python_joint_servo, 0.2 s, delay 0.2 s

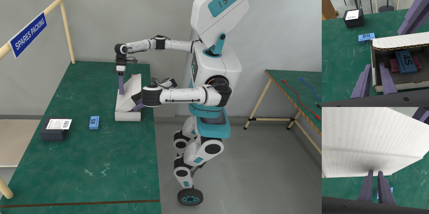R joints 83 19 -79 67 -81 80 39, 553 -17 144, -5 41 -91, -11 91 41, 13. L joints 92 16 -115 128 36 -98 127, 452 70 110, 75 10 -66, 14 -99 2, 23. Torso joints 361. Base. Camera 337 1004 927, -3 -76 -65, -99 -4 10
right.servo_j([1.449, 0.338, -1.370, 1.176, -1.415, 1.404, 0.685])
right.gripper.move(0.013)
left.servo_j([1.611, 0.278, -2.007, 2.227, 0.620, -1.706, 2.217])
left.gripper.move(0.023)
torso.move(0.361)
base.move(0.000, 0.000, 0.000)

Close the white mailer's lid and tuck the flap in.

right.servo_j([1.442, 0.337, -1.374, 1.173, -1.418, 1.398, 0.682])
left.servo_j([1.658, 0.425, -1.753, 2.200, 1.122, -1.499, 1.941])
torso.move(0.364)
